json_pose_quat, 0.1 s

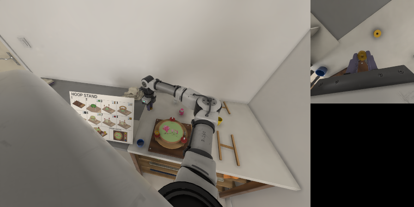R 649 420 91, 2 -1 -100, 100 10 2, 24. Base. Camera 236 51 647, 58 45 -68, 61 -79 0
{"arm": {"position": [0.649, 0.420, 0.091], "rotation": [0.008, 0.672, 0.740, 0.003], "gripper": 0.024}, "base": [0.000, 0.000, 0.000]}

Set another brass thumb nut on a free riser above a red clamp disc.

{"arm": {"position": [0.653, 0.377, 0.117], "rotation": [0.006, 0.547, 0.837, 0.000], "gripper": 0.000}}
